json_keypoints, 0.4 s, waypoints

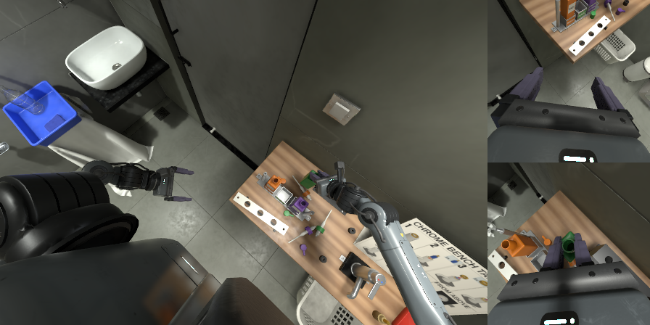R 543 -65 1078, 35 50 -79, 83 -56 0, 24. L 166 292 1102, 47 -52 -71, -76 -65 -3, 94. Base. Camera 200 34 1816, 24 21 -95, 66 -76 0
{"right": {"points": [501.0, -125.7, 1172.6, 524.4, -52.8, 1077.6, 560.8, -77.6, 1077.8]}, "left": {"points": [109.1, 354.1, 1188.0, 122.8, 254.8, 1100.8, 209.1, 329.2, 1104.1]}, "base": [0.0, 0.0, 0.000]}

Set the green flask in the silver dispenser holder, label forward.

{"right": {"points": [432.0, -78.5, 1219.7, 489.5, -29.6, 1124.7, 505.7, -62.2, 1124.7]}, "left": {"points": [109.3, 354.1, 1188.0, 123.1, 254.9, 1100.8, 209.4, 329.3, 1104.2]}, "base": [0.1, -0.1, 0.000]}
